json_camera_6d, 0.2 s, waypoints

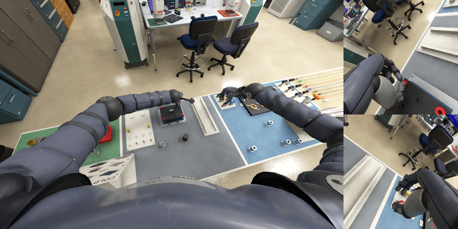R 334 -89 737, 0 52 86, -25 -83 50, 25, tips 15 27 125, 24 67 126, 6 66 125, -10 40 66, -22 39 60. L 50 -77 822, 0 52 85, -27 82 -50, 0, tips 17 -35 106, 19 -54 108, 6 -43 69, -10 -41 61, -21 -40 55. Base. Head 0 59. Camera 735, 0 -52 -85
{"right": {"position": [0.334, -0.089, 0.737], "rotation": [-0.968, 0.215, -0.128, -0.250, -0.828, 0.502], "gripper": 0.025, "thumb": [0.015, 0.027, 0.125], "index": [0.024, 0.067, 0.126], "middle": [0.006, 0.066, 0.125], "ring": [-0.010, 0.040, 0.066], "little": [-0.022, 0.039, 0.060]}, "left": {"position": [0.050, -0.077, 0.822], "rotation": [0.963, 0.233, -0.137, -0.270, 0.822, -0.502], "gripper": 0.000, "thumb": [0.017, -0.035, 0.106], "index": [0.019, -0.054, 0.108], "middle": [0.006, -0.043, 0.069], "ring": [-0.010, -0.041, 0.061], "little": [-0.021, -0.040, 0.055]}, "base": [0.000, 0.000, 0.000], "head": [-0.006, 1.023]}

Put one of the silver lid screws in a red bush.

{"right": {"position": [0.334, -0.089, 0.736], "rotation": [-0.968, 0.215, -0.128, -0.250, -0.828, 0.502], "gripper": 0.025, "thumb": [0.015, 0.027, 0.125], "index": [0.024, 0.067, 0.126], "middle": [0.006, 0.066, 0.125], "ring": [-0.010, 0.040, 0.065], "little": [-0.021, 0.039, 0.060]}, "left": {"position": [0.050, -0.076, 0.824], "rotation": [0.963, 0.232, -0.136, -0.269, 0.822, -0.502], "gripper": 0.000, "thumb": [0.018, -0.038, 0.106], "index": [0.019, -0.053, 0.107], "middle": [0.006, -0.043, 0.069], "ring": [-0.010, -0.041, 0.061], "little": [-0.021, -0.041, 0.055]}, "base": [0.000, 0.000, 0.000], "head": [-0.006, 1.023]}
